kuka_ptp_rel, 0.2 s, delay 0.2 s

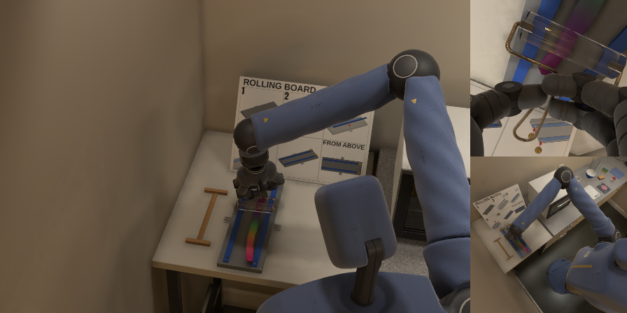R joints 119 3 -124 100 -64 -2 90, 827 67 66, 43 -14 -89, -3 99 -16, 0, tips 0 -13 160, 15 3 154, -15 10 161. Torso joints 636. Base. Camera -790 327 1527, 77 -9 -63, -12 -99 0

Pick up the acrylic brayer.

PTP_REL {A1 -0.40, A2 0.24, A3 -0.51, A4 -1.77, A5 0.53, A6 0.32, A7 -1.79}
GRIP(0.3)
